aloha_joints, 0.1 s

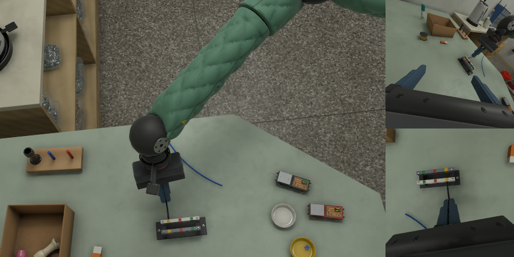R joints 71 57 -84 79 -79 67 -63, 870 -451 853, 7 37 -93, 98 -18 0, 1. L joints 30 -8 -15 92 41 -76 155, 878 -138 951, 39 -77 -50, -82 -54 20, 110. Torso joints 715. Camera 910 -134 1902, -15 -39 -91, -91 41 -2
[0.530, -0.131, -0.270, 1.608, 0.717, -1.330, 2.707, 1.00, 1.236, 0.994, -1.461, 1.379, -1.375, 1.163, -1.104, 0.01, 0.715]

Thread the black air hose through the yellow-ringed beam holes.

[0.530, -0.131, -0.270, 1.608, 0.717, -1.330, 2.708, 1.00, 1.223, 0.992, -1.449, 1.378, -1.355, 1.143, -1.108, 0.00, 0.715]
